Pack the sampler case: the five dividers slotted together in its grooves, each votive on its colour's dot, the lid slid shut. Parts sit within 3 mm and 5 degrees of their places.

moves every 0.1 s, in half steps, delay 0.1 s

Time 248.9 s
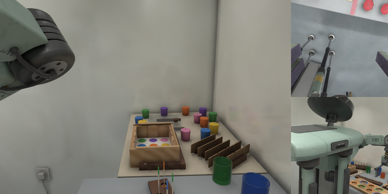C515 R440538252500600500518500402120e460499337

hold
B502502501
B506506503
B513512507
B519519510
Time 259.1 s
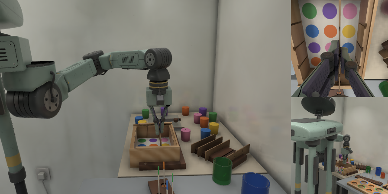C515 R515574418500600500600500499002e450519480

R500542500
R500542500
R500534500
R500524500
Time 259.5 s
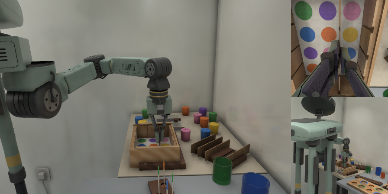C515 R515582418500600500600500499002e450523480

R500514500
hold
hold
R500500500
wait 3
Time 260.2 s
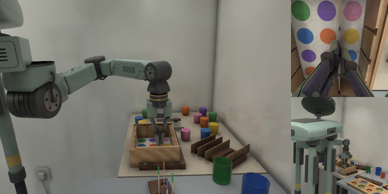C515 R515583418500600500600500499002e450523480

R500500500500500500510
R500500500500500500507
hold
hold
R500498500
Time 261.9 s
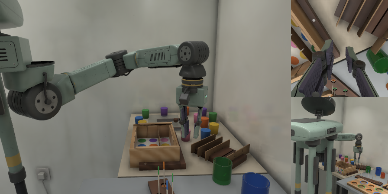C515 R545568396500600500581500441022e485518458

R574502448500546498500
R546502468500530498500
R526500484500516498500
R513500492500506498500
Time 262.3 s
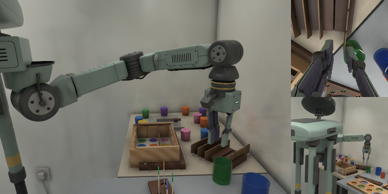C515 R558568386499600500559500419022e495519448

R506500497500502498500
hold
hold
R522512515500500500495
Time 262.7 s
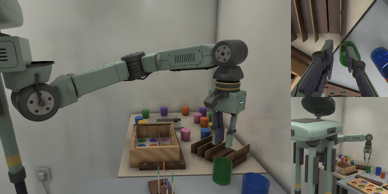C515 R560568385500600500558500419022e495519447

R542524531
R556534539
R553538537
R540540527
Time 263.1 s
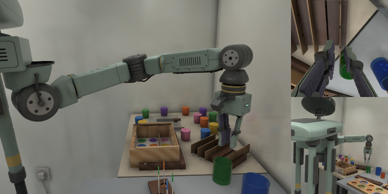C515 R568573391499600500558500419017e497523445

R522542513
R507540505
R500536502500500498483
R500522502
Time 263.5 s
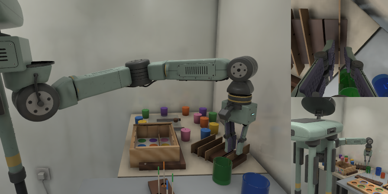C515 R573582394500600500558500418017e498527445

R500506500
hold
hold
hold
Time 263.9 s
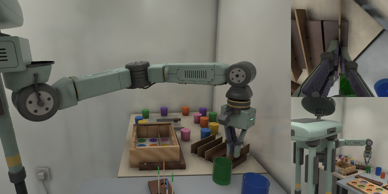C515 R573584394500600500558500418002e498527445

hold
hold
R502498500
R507488505
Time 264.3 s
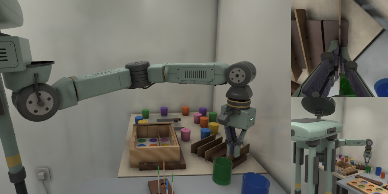C515 R573584394500600500558500418002e498527445

R513474510
R513456510
R507440505
R500428502
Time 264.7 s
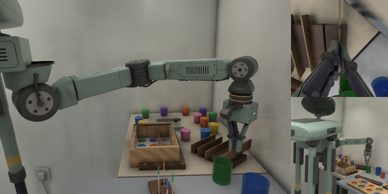C515 R575577395500600499558499418002e498523443

R492430503
R475450507502492500500
R450474515502480500500
R417488525502466500500
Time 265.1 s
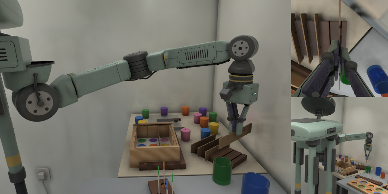C515 R571564396501600501561500421002e495517447

R390494535502456500500
R376496539502452500500
R368496540502450502500e409492577
R366498540502450502500
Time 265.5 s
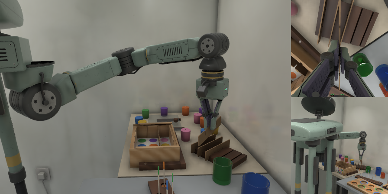C515 R548563404503600503583499444002e478514464

R370498539502450502500
R370496537502450502500
R374496537502452502500
R391498533502458502500
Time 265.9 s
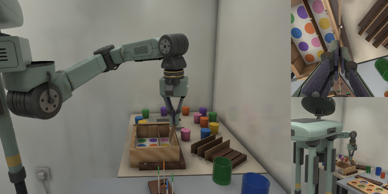C515 R521562412502600505597499476002e455511476

R413500526502466502500
R442510518500478502500
R469520510500488502500
R486516504
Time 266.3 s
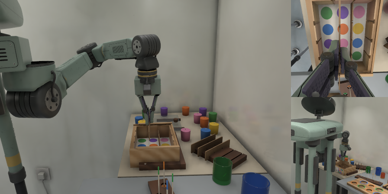C515 R505563418501600507600499497002e443511480

R496506501500498500500
hold
hold
R502510498
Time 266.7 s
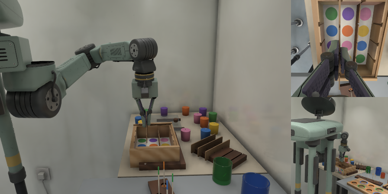C515 R504564418500600507600500499002e442511480

R502520498
R500524498
R500520498
R499512496
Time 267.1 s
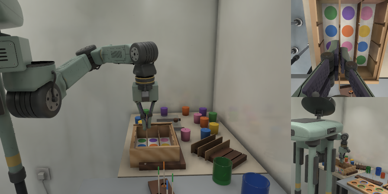C515 R504569417500600507600500499002e443513480

R499506494
R499504496496500501500
R500506500492500501500
R500510502490500499500
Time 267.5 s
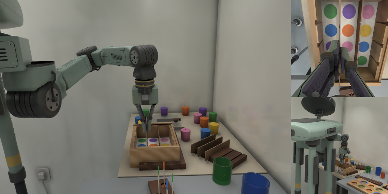C515 R504570417500600505600500499002e443514481

R500512502490500499500
R500518502
R500524502
R500532500
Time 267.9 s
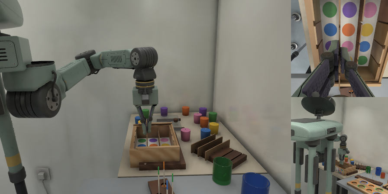C515 R504573417500600500600500499002e441518482

R500538500
R500540500
R500536500
R500528500
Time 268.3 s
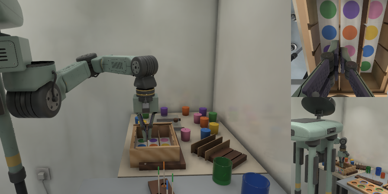C515 R504580417500600500600500499002e441522482

R500520500
R500512500
hold
hold
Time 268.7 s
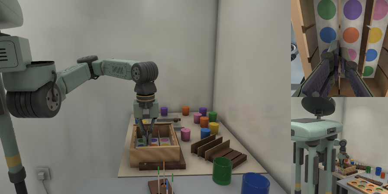C515 R504583417500600500600500499002e441523483

R500500500
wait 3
R500500500500500500510
R500500500500500500507
hold
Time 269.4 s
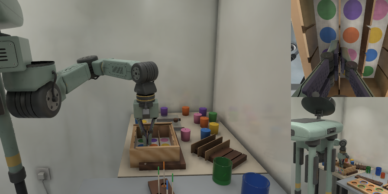C515 R504583417500600500600500499013e441523483

hold
R500490500
R500468500
R502446502
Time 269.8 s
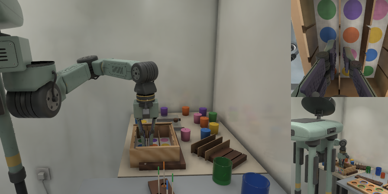C515 R504582417500600500600500499013e441521482

R504438499
R516444498500506500509
R536464497500524500500
R560484494500540502500
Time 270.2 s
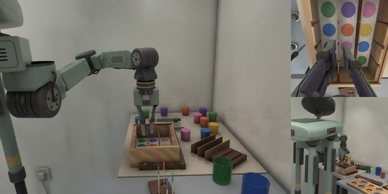C515 R506570417501600500600499495014e444517481

R582494491500554502500
R595498489500560500500
R602500491500564498500
R600500491500562498500
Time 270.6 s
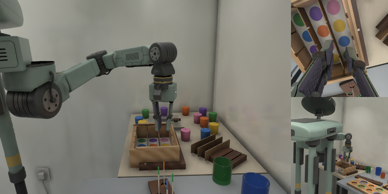C515 R524568415499600499591500457022e460519476

R600500491502562498500
R588502492502556498500
R564502496502540498500
R540500497500526498500
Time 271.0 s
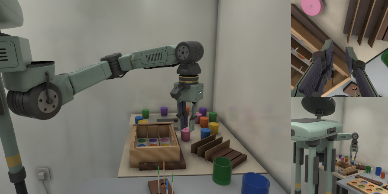C515 R543568413499600500565500424022e474521468

R520500499500512498500
R510500501500504498500
R504500499
hold
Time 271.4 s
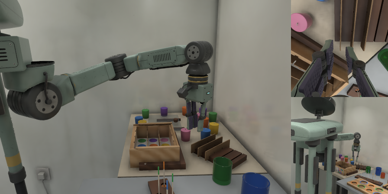C515 R547568413500600500559500419022e476521467

hold
hold
R513512510500500500495
R529524520
R538534525500502500500
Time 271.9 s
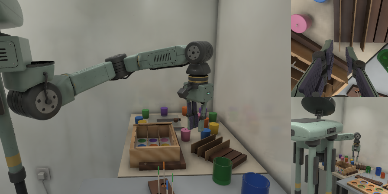C515 R549570414500600500559500419020e477523466

R535538524
R524540517
R513536510
R504532503
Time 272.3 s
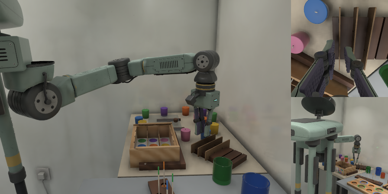C515 R555578418500600500558500419017e479527466

R500526500502500500483
R500516500
R500506500
hold
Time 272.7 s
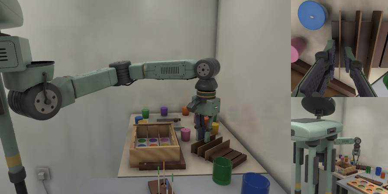C515 R556582418500600500558500418008e479528466

hold
hold
hold
hold
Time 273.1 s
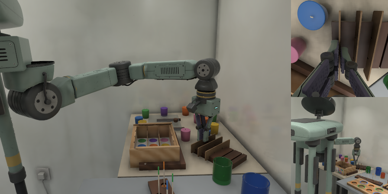C515 R556582419500600500558500419002e479528466

R500496500
R500472500
R500444500
R496426501
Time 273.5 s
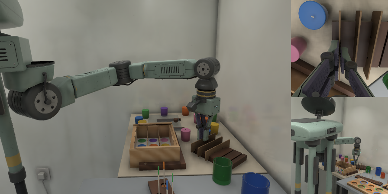C515 R556578419500600500558500419001e479525465

R490428499500502500500
R470444500498512500500
R445466497498524502500e462474521
R411480498499536504500e442470532
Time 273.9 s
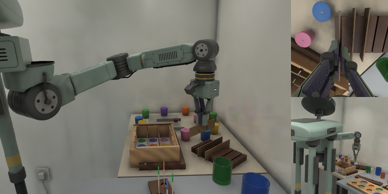C515 R551565418500600500553500415001e475519467

R385488497499546506500e425480540
R372490497499550506500e415484542
R370490495499550506500e412474534
R384490495499544506500e423480526
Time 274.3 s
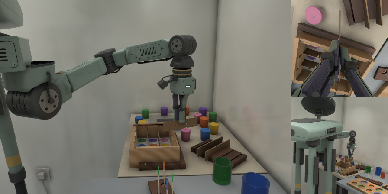C515 R528562418498600500523501403001e457513476

R407496496499536506500e440498520
R443508499499524506500e467510512
R470518500499514504500
R488514500
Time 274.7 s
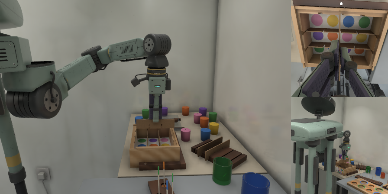C515 R510563418495600500499500400001e448514479

hold
hold
R502510500
R500520500
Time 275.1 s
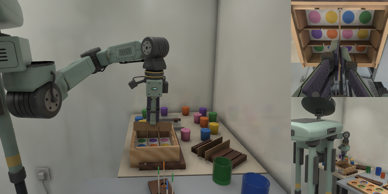C515 R510564418495600500499500400001e448515479

R500524498
R502520498
R504514499
R504506501
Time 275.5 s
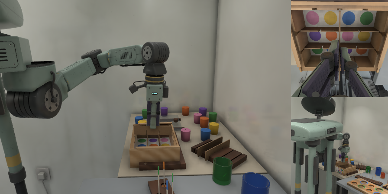C515 R510569418495600500499500400001e449517480

R502504500499500496500
R500506500499500492500
R498510500499500492500
R498514500499500494500
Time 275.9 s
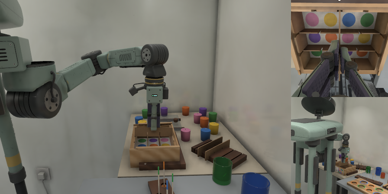C515 R510570418498600500499500400001e447518481

R496522501
R498530500
R498536498500500500500
R498538498
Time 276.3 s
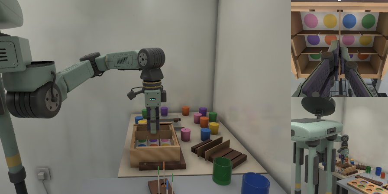C515 R510574418500600500499500400001e446521481

R498532500
R500522500
hold
hold
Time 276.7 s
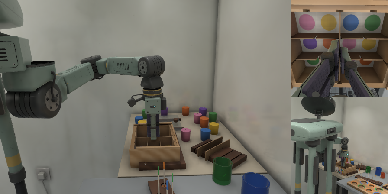C515 R510579418500600500499500400001e446523482

R498504500
hold
R498502500500500500510
R500502500500500500507
hold
